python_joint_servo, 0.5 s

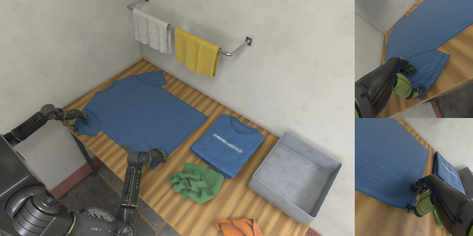R joints 26 27 -34 100 15 -74 36, 531 -174 816, 3 1 -100, 100 0 3, 46, tips 15 17 124, 21 78 126, 4 78 125, -12 78 122, -28 79 110. L joints -6 34 2 119 27 -73 15, 415 322 815, 1 -1 -100, -100 -2 -1, 46, tips 15 -16 124, 21 -76 125, 4 -77 125, -12 -77 122, -28 -79 109. Torso joints 433. Base. Camera 137 -687 1924, 48 43 -76, 67 -74 0
right.servo_j([0.462, 0.466, -0.592, 1.744, 0.270, -1.294, 0.632])
right.gripper.move(0.046)
right.move_thumb(0.015, 0.017, 0.124)
right.move_index(0.021, 0.078, 0.126)
right.move_middle(0.004, 0.078, 0.125)
right.move_ring(-0.012, 0.078, 0.122)
right.move_little(-0.028, 0.079, 0.110)
left.servo_j([-0.098, 0.592, 0.042, 2.073, 0.471, -1.278, 0.269])
left.gripper.move(0.046)
left.move_thumb(0.015, -0.016, 0.124)
left.move_index(0.021, -0.076, 0.125)
left.move_middle(0.004, -0.077, 0.125)
left.move_ring(-0.012, -0.077, 0.122)
left.move_little(-0.028, -0.079, 0.109)
torso.move(0.433)
base.move(0.000, 0.000, 0.000)

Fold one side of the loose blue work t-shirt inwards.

right.servo_j([0.456, 0.467, -0.594, 1.740, 0.267, -1.289, 0.633])
right.gripper.move(0.006)
right.move_thumb(0.017, 0.048, 0.117)
right.move_index(0.021, 0.061, 0.123)
right.move_middle(0.004, 0.068, 0.124)
right.move_ring(-0.012, 0.070, 0.122)
right.move_little(-0.028, 0.071, 0.110)
left.servo_j([-0.099, 0.591, 0.038, 2.066, 0.470, -1.277, 0.268])
left.gripper.move(0.005)
left.move_thumb(0.018, -0.047, 0.117)
left.move_index(0.021, -0.059, 0.122)
left.move_middle(0.004, -0.067, 0.123)
left.move_ring(-0.012, -0.069, 0.122)
left.move_little(-0.028, -0.071, 0.109)
